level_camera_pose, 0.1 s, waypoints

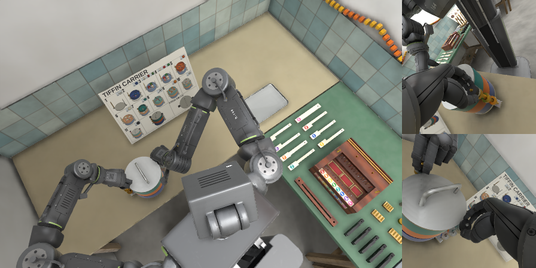R -166 1060 307, -3 100 2, -79 -4 61, 19, tips 11 23 104, 20 55 105, 5 54 105, -8 36 47, -19 35 42. L -308 1060 210, 3 100 0, -100 3 2, 19, tips 14 -23 104, 20 -56 105, 4 -53 104, -9 -36 47, -18 -35 42. Base. Camera 2026, 0 93 37, 100 0 0
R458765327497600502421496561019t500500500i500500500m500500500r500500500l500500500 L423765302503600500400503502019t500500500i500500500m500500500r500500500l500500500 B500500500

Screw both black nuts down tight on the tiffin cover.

R458765327497600503420496560006t500501500 L423765302503600500400503501006t499500500
